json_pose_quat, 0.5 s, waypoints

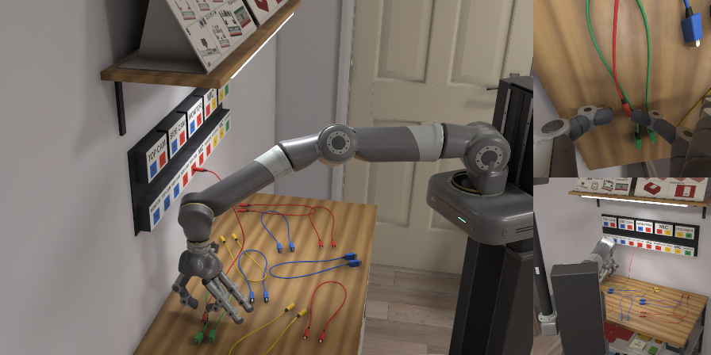R 800 -126 809, 2 11 -99, -69 72 7, 24, tips 0 -25 158, 30 125 157, 0 22 160, -30 125 157. Base. Camera 1164 1232 1852, -34 -84 -42, -93 37 1
{"arm": {"position": [0.800, -0.126, 0.809], "rotation": [0.028, -0.373, 0.926, 0.048], "gripper": 0.024, "thumb": [0.000, -0.025, 0.158], "index": [0.030, 0.125, 0.157], "middle": [0.000, 0.022, 0.160], "ring": [-0.030, 0.125, 0.157]}, "base": [0.000, 0.000, 0.000]}

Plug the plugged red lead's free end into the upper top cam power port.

{"arm": {"position": [0.799, -0.124, 0.786], "rotation": [0.037, -0.410, 0.910, 0.052]}}
